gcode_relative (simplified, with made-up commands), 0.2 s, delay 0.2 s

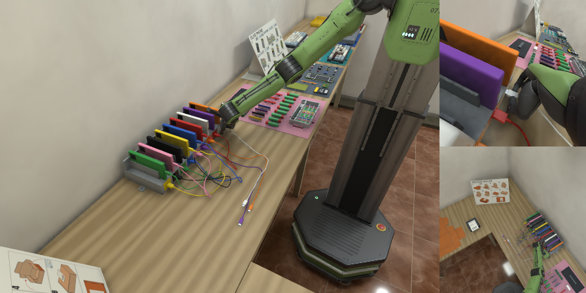R 317 -589 20, 5 -31 -95, -98 -21 1, 4, tips 17 34 107, 18 60 108, 7 45 63, -10 43 55. Base. Camera 1173 46 789, -62 -47 -63, -59 80 -2

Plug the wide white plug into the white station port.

G91 G1 X0.0 Y0.0 Z0.0 A0.0 B0.0 C0.0 S0.0
